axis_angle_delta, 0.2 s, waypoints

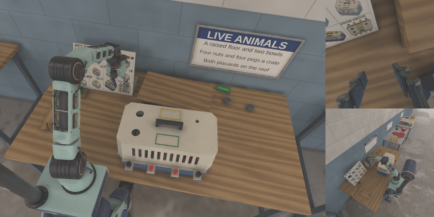R 589 -25 212, 5 -3 -100, -6 -100 3, 57. Base. Camera -223 -367 1192, 58 6 -81, 17 -98 5

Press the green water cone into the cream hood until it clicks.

position: 0.9 5.2 -1.0; rotation: 0.06 0.13 0.99 4.0; gripper: 6.0
base: 0.0 0.0 0.0
